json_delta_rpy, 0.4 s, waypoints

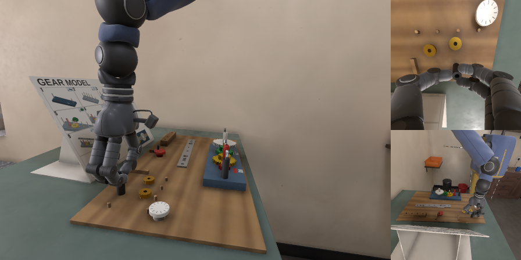R 720 -429 49, 1 0 -100, 17 98 0, 7, tips 0 -17 158, 15 13 160, -15 12 159. Base. Camera 543 -32 272, 3 -97 -24, -100 -4 6

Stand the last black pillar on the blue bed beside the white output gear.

{"arm": {"position": {"x": -5.6, "y": -6.1, "z": 19.0}, "rotation": {"roll": 0.1, "pitch": 0.1, "yaw": -2.2}, "grip": 0.00, "thumb": {"thumb_x": 0.0, "thumb_y": 2.8, "thumb_z": -1.1}, "index": {"index_x": 0.0, "index_y": -2.6, "index_z": -1.0}, "middle": {"middle_x": 0.0, "middle_y": -1.4, "middle_z": -0.7}}}
